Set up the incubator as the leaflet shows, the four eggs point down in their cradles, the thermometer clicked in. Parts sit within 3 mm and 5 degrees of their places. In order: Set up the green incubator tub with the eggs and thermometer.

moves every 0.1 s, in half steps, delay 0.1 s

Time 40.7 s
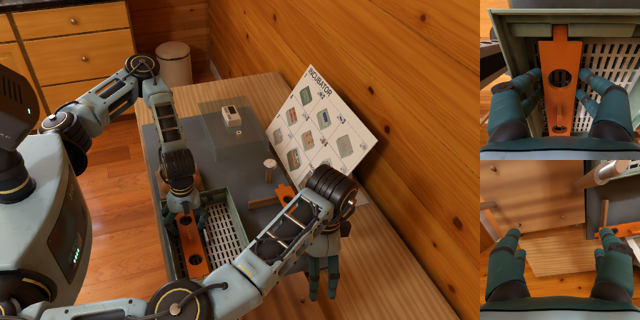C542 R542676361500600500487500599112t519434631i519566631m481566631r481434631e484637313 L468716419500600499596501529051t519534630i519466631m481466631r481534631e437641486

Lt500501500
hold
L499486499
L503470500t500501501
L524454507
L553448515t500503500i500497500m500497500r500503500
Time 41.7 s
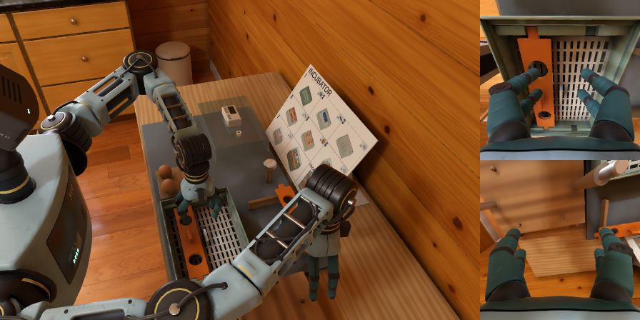C542 R542676361500600500487500599112t519434631i519566631m481566631r481434631e484637313 L480707422499600499596501529058t519538631i519463631m481463631r481537631e438638485

L638486542e554496459
L639490541e557502453
L639494541e563506445
L641496542e568512435
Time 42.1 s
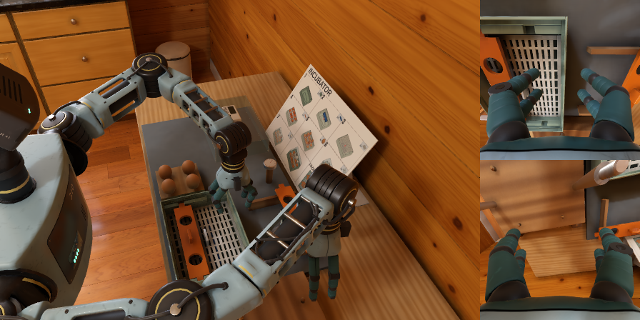C542 R542676361500600500487500599112t519434631i519566631m481566631r481434631e484637313 L502704429498600499596502529059t519538631i519463631m481463631r481537631e446637479

L639500541e569516425
L638504542
L625510538503500494500
L607516533
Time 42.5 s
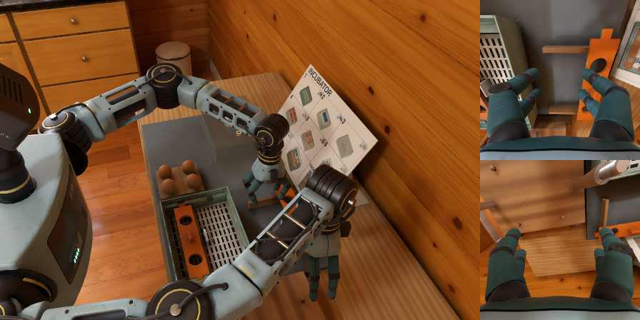C542 R542676361500600500487500599112t519434631i519566631m481566631r481434631e484637313 L525704436498600498596502529059t519538631i519463631m481463631r481537631e457639468

L577522523
L546526514
L521522507
hold
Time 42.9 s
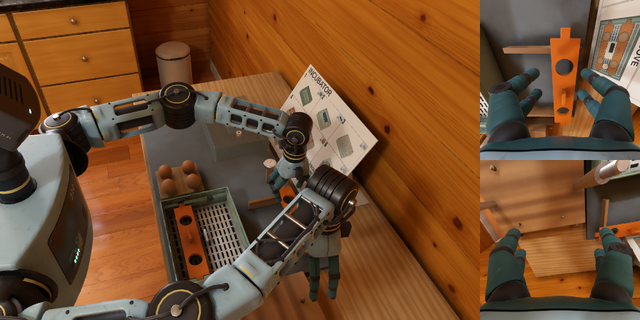C542 R542676361500600500487500599112t519434631i519566631m481566631r481434631e484637313 L540707440499600499596501529059t519538631i519463631m481463631r481538631e465644454

L501506501
hold
hold
hold
